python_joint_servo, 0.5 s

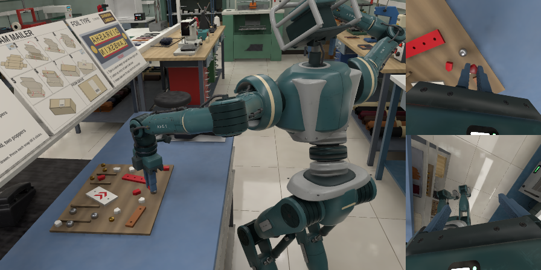R joints 148 67 -107 112 -54 115 -130, 312 -310 321, 0 0 -100, 0 -100 0, 110. L joints 71 141 -89 116 99 -74 -106, 86 584 60, -1 0 -100, -99 -16 1, 16. Torso joints 320. Base. Camera -787 800 646, 82 -38 -43, -44 -90 -5
right.servo_j([2.589, 1.162, -1.868, 1.957, -0.936, 2.004, -2.262])
right.gripper.move(0.110)
left.servo_j([1.232, 2.455, -1.551, 2.027, 1.721, -1.288, -1.854])
left.gripper.move(0.016)
torso.move(0.320)
base.move(0.000, 0.000, 0.000)

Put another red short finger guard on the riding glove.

right.servo_j([2.589, 1.160, -1.868, 1.954, -0.935, 2.005, -2.263])
left.servo_j([1.103, 2.173, -1.282, 2.175, 1.727, -1.352, -0.752])
left.gripper.move(0.008)
